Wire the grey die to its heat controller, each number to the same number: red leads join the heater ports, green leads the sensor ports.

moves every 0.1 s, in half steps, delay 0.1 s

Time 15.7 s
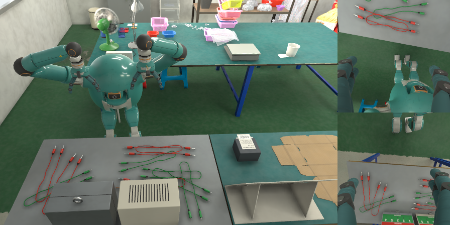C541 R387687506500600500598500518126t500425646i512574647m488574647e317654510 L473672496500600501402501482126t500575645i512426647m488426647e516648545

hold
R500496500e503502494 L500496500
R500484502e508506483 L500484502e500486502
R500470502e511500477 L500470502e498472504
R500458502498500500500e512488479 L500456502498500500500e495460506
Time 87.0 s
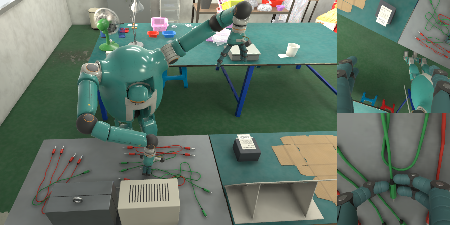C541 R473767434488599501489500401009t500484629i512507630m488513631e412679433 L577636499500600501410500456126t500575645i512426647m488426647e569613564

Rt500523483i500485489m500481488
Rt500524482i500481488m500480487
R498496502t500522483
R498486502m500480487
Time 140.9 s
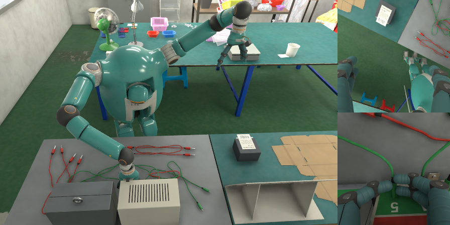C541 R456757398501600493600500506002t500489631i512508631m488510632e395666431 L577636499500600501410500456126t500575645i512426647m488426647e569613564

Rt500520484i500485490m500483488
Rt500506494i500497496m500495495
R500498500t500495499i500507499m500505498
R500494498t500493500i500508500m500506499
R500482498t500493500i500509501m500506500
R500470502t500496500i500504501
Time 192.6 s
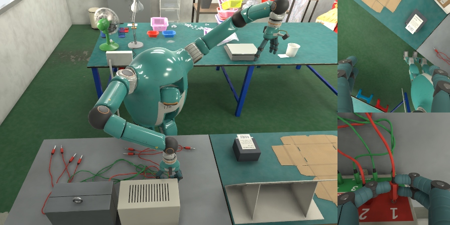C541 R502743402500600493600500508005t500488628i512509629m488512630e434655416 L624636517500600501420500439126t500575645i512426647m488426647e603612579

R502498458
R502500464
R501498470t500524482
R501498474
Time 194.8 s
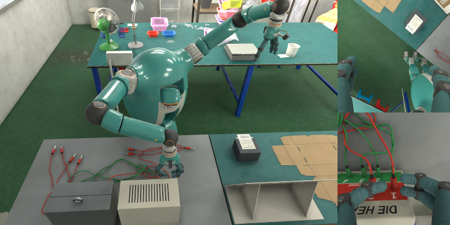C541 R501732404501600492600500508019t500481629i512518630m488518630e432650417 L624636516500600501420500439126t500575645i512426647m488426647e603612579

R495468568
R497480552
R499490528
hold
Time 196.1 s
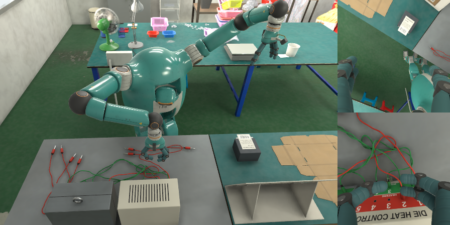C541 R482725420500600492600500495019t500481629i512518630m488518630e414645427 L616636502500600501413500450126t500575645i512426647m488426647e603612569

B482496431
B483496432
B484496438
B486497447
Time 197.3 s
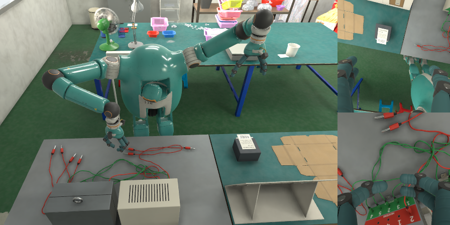C541 R436725437497600492593500464019t500481629i512518630m488518630e372645468 L590636472500600501402500480126t500575645i512426647m488426647e598612538

R502502506500508500500
R505508513500518500500
R510518528500542500500
R514526544500568500500
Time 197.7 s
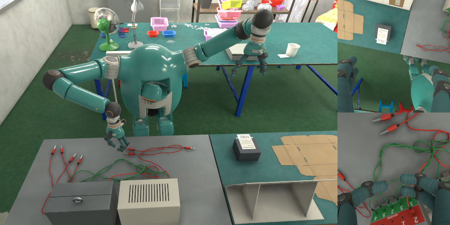C541 R437726439496600493589500454019t500481629i512518630m488518630e372646468 L590636472500600501402500480126t500575645i512426647m488426647e598612538

R519532555500586500500
R522536562500596500500e526512478
R522538562500598500500e527514478
R522538558500594500500e526522478
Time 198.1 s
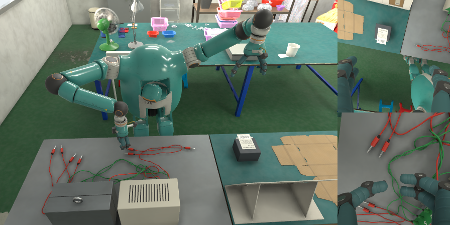C541 R441733451492600496543500410019t500481629i512518630m488518630e376648464 L590636472500600501402501480126t500575645i512426647m488426647e598613538

R518546547500578500500e520530481
R513552536500556500500e519534483
R506550519500532500500e514532487
R502540506
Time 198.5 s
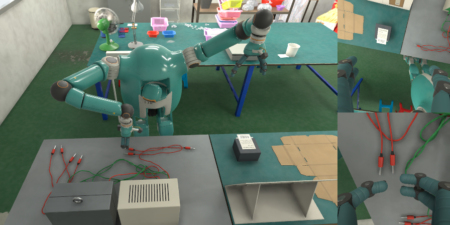C541 R445744461491600500494500400019t500481629i512518630m488518630e382655459 L590636472500600501402500480126t500575645i512426647m488426647e598612538

R500524500
R500508500
hold
hold
R496504500t500499500i500501500m500501500
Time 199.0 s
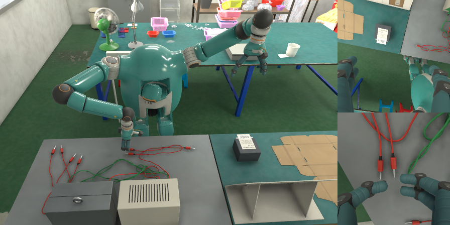C541 R445748461491600501491500400019t500481629i512518630m488518630e383658458 L590636472500600501402500480126t500575645i512426647m488426647e598612538

R489510500
R477526501
R466540501
R460548502
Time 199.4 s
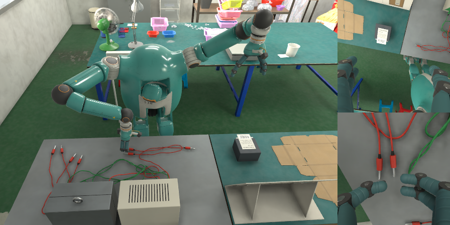C541 R442751461491600501492500400021t500480630i512518630m488518630e381660459 L590636472500600501402500480126t500575645i512426647m488426647e598612538

R460550502
R470548500
R482542499
R494530500
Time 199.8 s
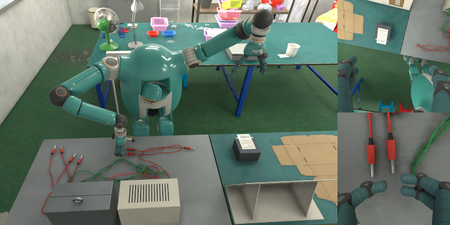C541 R434761462491600501492500400021t500480630i512519630m488518630e376665462 L590636472500600501402500480126t500575645i512426647m488426647e598612538

R500518500
R508506499
R515502500e515500489
R525500498e524500485
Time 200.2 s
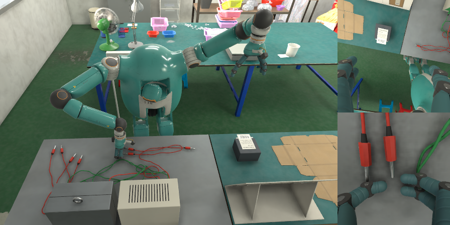C541 R434766462491600501492500400021t500480630i512519630m488518630e376668462 L590636472500600501402500480126t500575645i512426647m488426647e598612538

R536502498
R540502498
R540504498
R542506495
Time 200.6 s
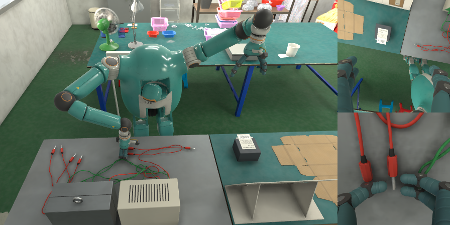C541 R441766461491600501492500400020t500481629i512519630m488518630e382669458 L590636472500600501402500480126t500575645i512426647m488426647e598612538

R540506496t500499501
R533504497
R523502499
R513502499
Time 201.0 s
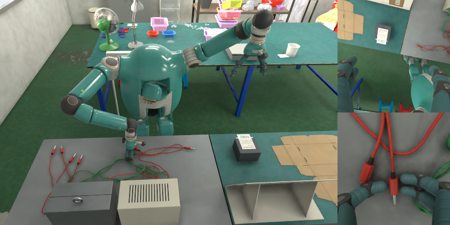C541 R449767461491600501492500400021t500480630i512518630m488518630e389672455 L590636472500600501402501480126t500575645i512426647m488426647e598612538

hold
hold
Rt500504500i500497501m500496500
Rt500505500i500496501m500495500
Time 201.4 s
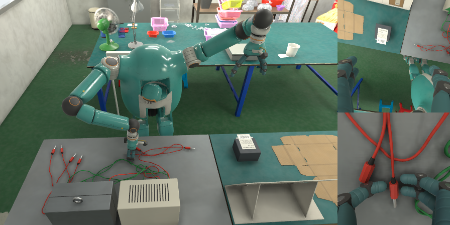C541 R450767460491600501492500400021t500480630i512518630m488518630e391672455 L590636472500600501402500480126t500575645i512426647m488426647e598612538

Rt500505500i500496501
Rt500504500i500495500m500495500
Rt500503500i500495500m500495500
Rt500498500m500501500
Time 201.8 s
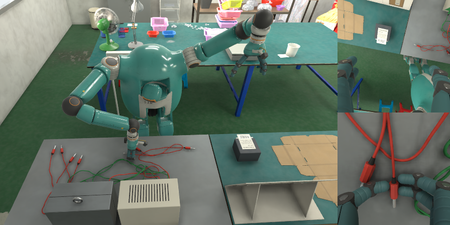C541 R450767460491600500492500400013t500484630i512515630m488514630e391672455 L590636472500600501402500480126t500575645i512426647m488426647e598612538

Ri500496501m500501500
Rt500504498i500497499m500495498
Rt500515491i500491494m500487493
Rt500523483i500484489m500480488
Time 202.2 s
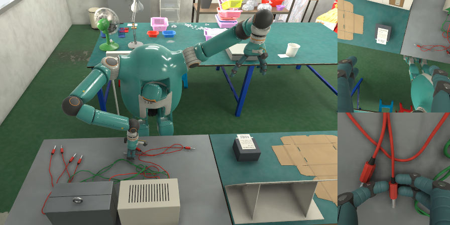C541 R450767460491600501492500400011t500484630i512510630m488514631e391672455 L590636472500600501402500480126t500575645i512426647m488426647e598612538

R500500500t500524481i500481487m500478486
R500494500
R500482500
R500466500i500481488
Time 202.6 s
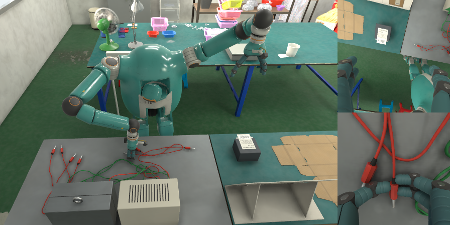C541 R450766461491600501492500400005t500488628i512509629m488512630e391672455 L590636472500600501402500480126t500575645i512426647m488426647e598612538

R500454500t500523482e494464500
R500462500
R499476498
R500488500
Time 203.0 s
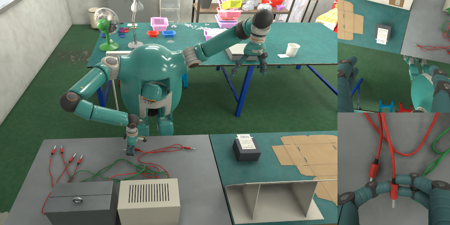C541 R450759460491600500492500400005t500488628i512509629m488512630e390666455 L590636472500600501402500480126t500575645i512426647m488426647e598612538

hold
hold
hold
R500480500
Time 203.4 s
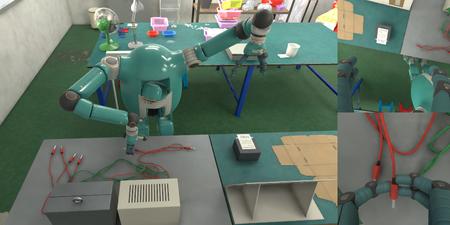C541 R450757460491600501492500400005t500488628i512509629m488512630e389665455 L590636472500600501402500480126t500575645i512426647m488426647e598612538

R500460500502498499500
R501448493500492500500
R505446485500484500500
R512458462501460502500
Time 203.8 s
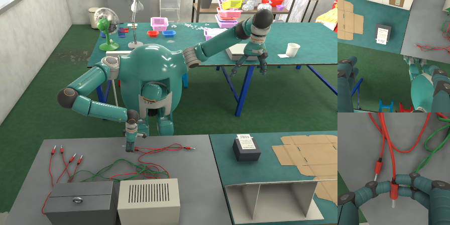C541 R450750460491600501494500400005t500488628i512509629m488512630e388661456 L590636472500600501402500480126t500575645i512426647m488426647e598612538

R522472439501434502500
R530478422499416503500e530480489
R531476413499406503500e530480489
R532476411499402503500e527486491
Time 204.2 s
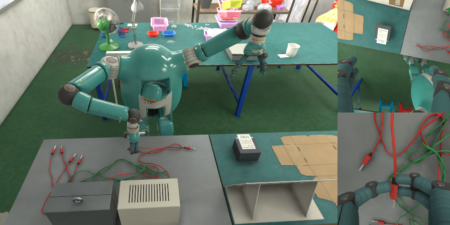C541 R455742448491600497537500407005t500488628i512509629m488512630e391656455 L590636472500600501402500480126t500575645i512426647m488426647e598612538

R531476409496402502500e523492492
R531474409496402502500e522494495
R530476411496404502500e521500493
R527484419496412500500e521504493
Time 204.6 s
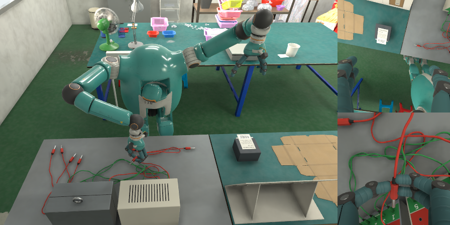C541 R460738430494599490585500448005t500488628i512509629m488512630e397654453 L590636472500600501402500480126t500575645i512426647m488426647e598612538

R522498430497426499500
R517518447497450499500
R508542466498476501500
R501540482498492501500
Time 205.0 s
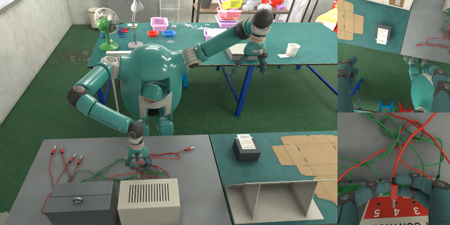C541 R466735413501599487600499505005t500488628i512509629m488512630e402656451 L590636472500600500402500480126t500575645i512426647m488426647e598612538

R501524491
R498512496
hold
hold
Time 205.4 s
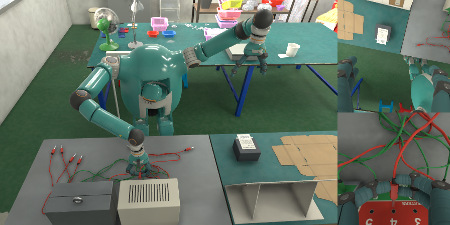C541 R467743409502599487599500511005t500488628i512509629m488512630e404661451 L590636472500600501402500480126t500575645i512426647m488426647e598612538

hold
R501500493
R501500487502498499500
R501502482
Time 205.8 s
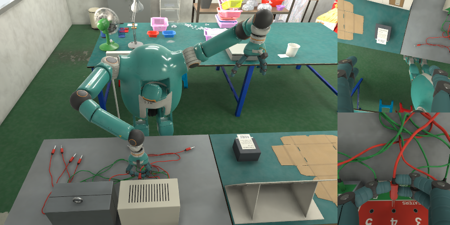C541 R467743409502599486599500511005t500488628i512509629m488512630e404661450 L590636472500600501402500480126t500575645i512426647m488426647e598612538

R501502478503500501500
R504500479
R502498480
R500500480
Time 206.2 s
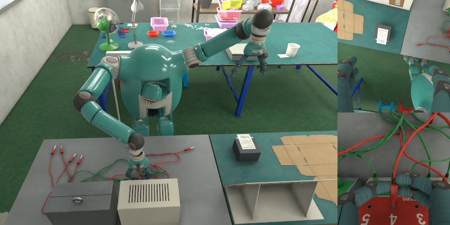C541 R467743404501599488599500512005t500488628i512510629m488512630e407662450 L590636472500600501402500480126t500575645i512426647m488426647e598612538

R500500480
R501500478
R502500473
R503500471
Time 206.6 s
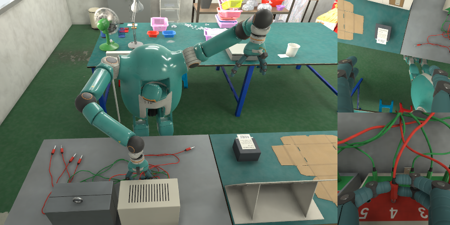C541 R467743400501599489599500512005t500488628i512510629m488512630e409663449 L590636472500600501402500480126t500575645i512426647m488426647e598612538

R501498467497500499500
R503500471
R502498475
R502496475
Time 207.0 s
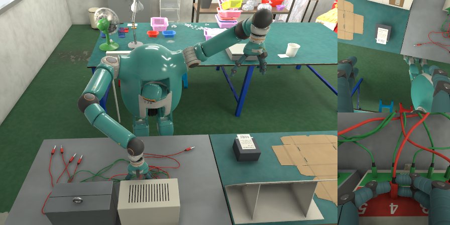C541 R467743397501599489599500512005t500488628i512509629m488512630e412665449 L590636473500600500402500480126t500575645i512426647m488426647e598612538

hold
R502496484e504490500
R501496491
R501498497
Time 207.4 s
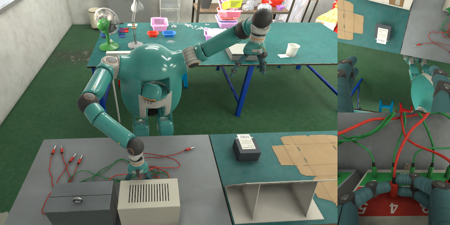C541 R467743397502599488599500512005t500488628i512509629m488512630e412664449 L590636473500600500402500480126t500575645i512426647m488426647e598612538

R502500504
R502500504
hold
hold
R501498502t500523482i500480487m500478486
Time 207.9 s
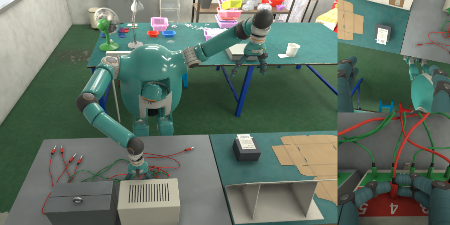C541 R467743397502599488599500512005t500488628i512509629m488512630e411663449 L590636472500600501402500480126t500575645i512426647m488426647e598612538

Rt500517488i500486491m500484490
R501496502t500505497i500498498m500496497
R501492502t500495501i500507501m500504500
R501476502t500494501i500508501m500506500
R500460506t500494501i500508501m500505500
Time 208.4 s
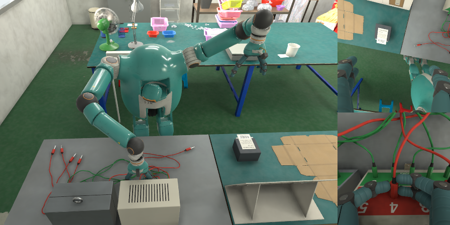C541 R467742398502599488599500512011t500485629i512513630m488514630e411663449 L590636472500600501402500480126t500575645i512426647m488426647e598612538

R498450520i500504501
R501450539501498502500t500499500i500501500m500501500
R513464547501490502500
R530488550502480499500e498482501
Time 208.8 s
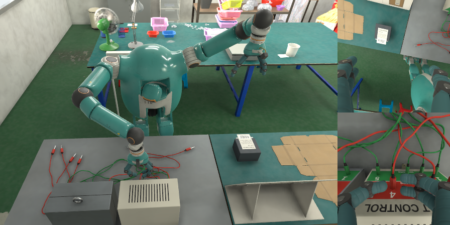C541 R468732403501599488599500513020t500481629i512518631m488518631e407657450 L590636472500600501402500480126t500575645i512426647m488426647e598612538

R553506564502468499500
R575514579501456502500
R582516587501450502500
R586516592503448501500
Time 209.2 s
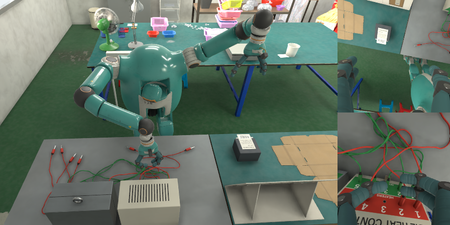C541 R481733418504599489592500539019t500481629i512518631m488518631e410655450 L590636472500600501402500480126t500575645i512426647m488426647e598613538

R587518593502448499500e559506497
R586518592500448500500
R586518590501448502500
R585520592503448501500
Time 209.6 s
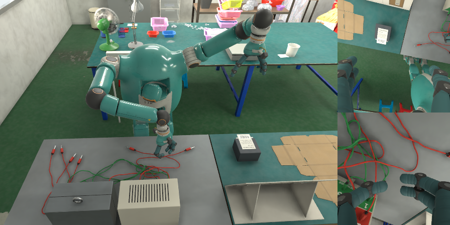C541 R497736436507599492573500568019t500481629i512518631m488518631e422657449 L590636472500600501402500480126t500575645i512426647m488426647e598612538

R585516592502448499500
R586516590500448500500e587512515
R586518590501448502500e592510522
R580518588501450502500
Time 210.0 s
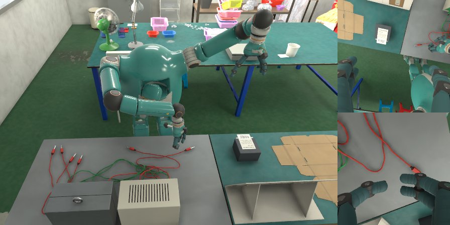C541 R516740456509600496541500591019t500481629i512518631m488518631e440661451 L590636472500600501402501480126t500575645i512426647m488426647e598612538

R565522570500460500500
R547528550500472500500
R524528527500484500500
R508522509
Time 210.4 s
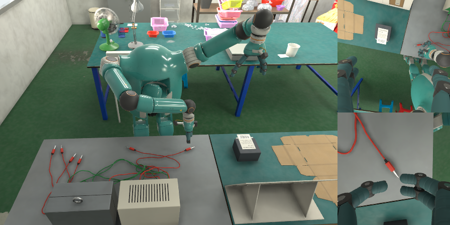C541 R532746472509600499509500600019t500481629i512518631m488518631e456665457 L590636472500600501402501480126t500575645i512426647m488426647e598613538

R503512501
hold
hold
hold
R497508497500492500500
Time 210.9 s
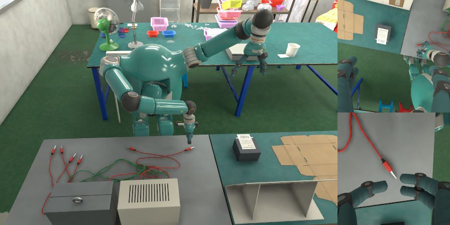C541 R532748473509600499509500600019t500481629i512518631m488518631e458667457 L590636472500600501402500480126t500575645i512426647m488426647e598613538

R495518493500480500500
R490538487500458500500
R486556482500440500500e488532498
R486562482500442500500e491534499
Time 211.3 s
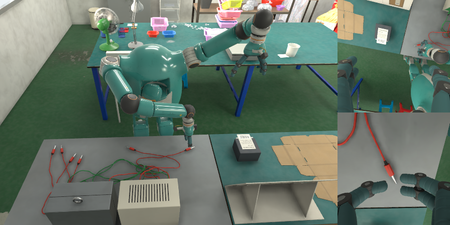C541 R531752472509600501492500600019t500481629i512518631m488518631e457670457 L590636472500600501402500480126t500575645i512426647m488426647e598613538

R492554486500454500500e496532502
R495544493500474500500e499528503
R498532496e500518504
R500520500
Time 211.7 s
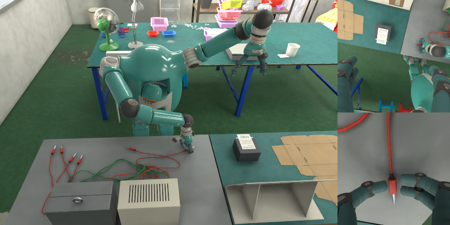C541 R529764469508600504459500591019t500481629i512518631m488518631e456677457 L590636472500600501402500480126t500575645i512426647m488426647e598613538

R500512500
hold
hold
Ri500500501
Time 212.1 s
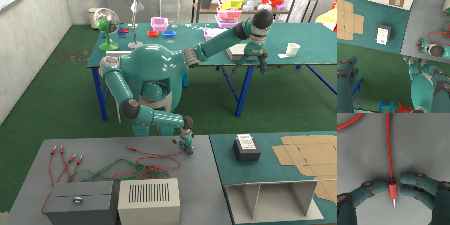C541 R529767469508600504459500591019t500481629i512517630m488518631e456679458 L590636472500600501402500480126t500575645i512426647m488426647e598613538

hold
Rt500505500i500497501m500496500
Ri500496501m500495500
Ri500496501m500495500
